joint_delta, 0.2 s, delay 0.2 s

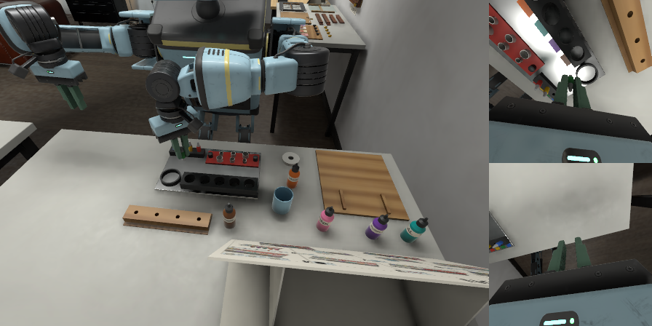R joints 128 76 -75 126 -74 107 -124, 372 -355 169, 1 0 -100, -5 -100 0, 19. L joints 131 9 -95 93 -79 87 -56, 465 -27 97, 1 0 -100, 65 -76 1, 11. Torso joints 381. Base. Camera 925 183 543, -70 -5 -71, -10 100 2

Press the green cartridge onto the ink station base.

R506498504498505505502500 L532456489578526464788489 T496
